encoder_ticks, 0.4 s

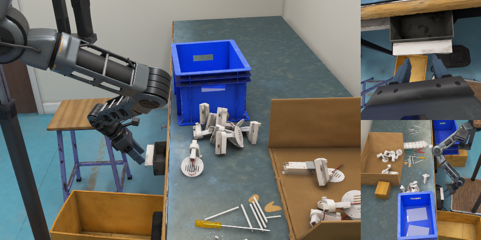R joints -23 63 -133 103 -156 86 140, 492 381 40, 53 16 -83, 28 -96 0, 54. Torso joints 419. Camera 867 -854 881, -15 87 -48, 99 14 -5
1785,2766,539,3225,273,3024,3636,54,419

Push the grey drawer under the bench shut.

1793,2773,548,3153,272,3028,3643,54,418
